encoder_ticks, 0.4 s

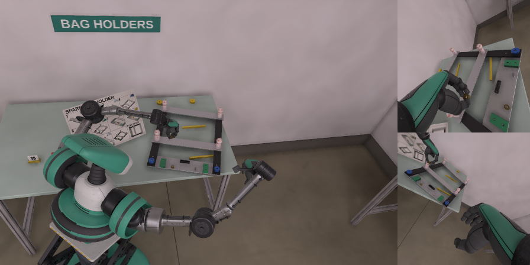R joints 128 66 -51 55 90 -116 -36, 475 -522 355, 0 1 -100, 83 56 0, 45, tips 15 17 124, 21 76 125, 4 76 125, -13 77 122, -28 79 109. L joints 130 19 -91 88 80 -79 61, 586 -41 201, -1 0 -100, -98 18 1, 9, tips 15 -34 124, 23 -57 125, 6 -58 125, -10 -43 56, -22 -42 51. Torso joints 131. Base. Camera -343 -670 1401, 62 31 -72, 55 -83 11
3508,2804,1465,2676,3075,731,1634,45,15,17,124,21,76,125,4,76,125,-13,77,122,-28,79,109,3522,2263,1009,3050,2960,1152,2747,9,15,-34,124,23,-57,125,6,-58,125,-10,-43,56,-22,-42,51,131,0,0,2048

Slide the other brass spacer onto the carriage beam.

3508,2803,1465,2675,3075,732,1634,45,15,17,124,21,76,125,4,76,125,-13,77,122,-28,79,109,3462,2113,991,2928,2933,1252,2683,0,15,-42,121,23,-53,124,6,-53,122,-10,-43,56,-21,-41,51,132,0,0,2048
